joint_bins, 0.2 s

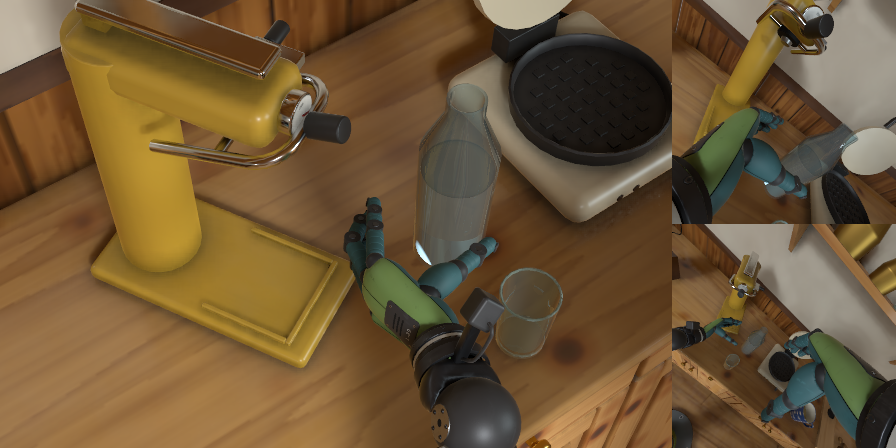R joints 119 23 -69 96 90 -97 56, 462 0 505, 0 0 -100, 93 36 0, 96, tips 15 -12 123, 21 106 124, 4 106 125, -13 107 122, -28 104 102. L joints 11 25 -13 115 5 -42 104, 620 195 171, 68 -69 -25, -71 -71 1, 96, tips 15 12 123, 21 -106 124, 4 -106 125, -13 -107 122, -28 -104 102. Camera 99 510 1042, 53 -22 -82, -40 -92 -1

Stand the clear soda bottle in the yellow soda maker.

128 128 128 128 128 128 128 255 128 128 128 128 128 128 128 128 128 128 128 128 128 128 128 131 124 126 124 125 128 127 255 128 128 128 128 128 128 128 128 128 128 128 128 128 128 128
